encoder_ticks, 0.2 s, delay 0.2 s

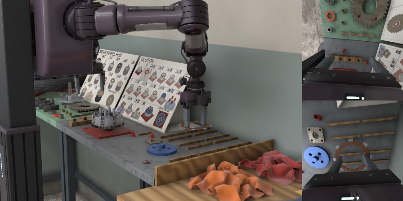R joints 95 39 -116 94 -67 2 54, 493 -204 75, 0 0 -100, 100 0 0, 66. L joints 116 86 -127 131 -81 -6 44, 322 335 134, 0 0 -100, 100 1 0, 110. Torso joints 760. Base. Camera -521 -1466 508, 53 82 -21, 84 -54 0
3127,2496,726,3118,1291,2068,2668,66,3369,3029,607,3537,1131,1981,2547,110,760,0,0,2048

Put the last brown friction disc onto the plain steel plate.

3129,2422,766,3242,1257,2035,2858,71,3366,3028,604,3535,1136,1978,2546,110,762,0,0,2048
